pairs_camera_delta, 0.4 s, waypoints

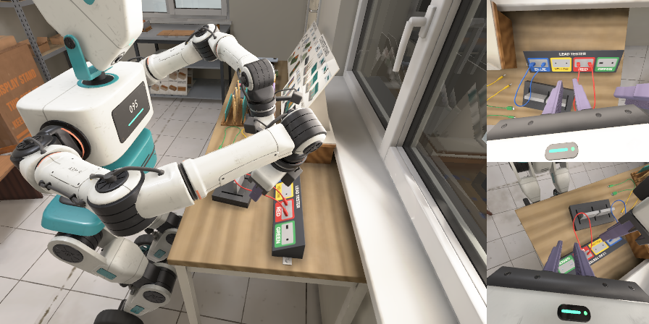R 40 70 692, -22 47 85, 65 -58 49, 28. L 75 2 804, 16 77 61, 3 62 -79, 25. Base. Camera 657, 0 -79 -61

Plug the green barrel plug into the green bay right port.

R: position x=+0 y=+0 z=+0 rotation rx=-0.1 ry=+0.1 rz=+0.0 | L: position x=+0 y=+0 z=+0 | base forward=-16 left=-1 turn_left=+9.5
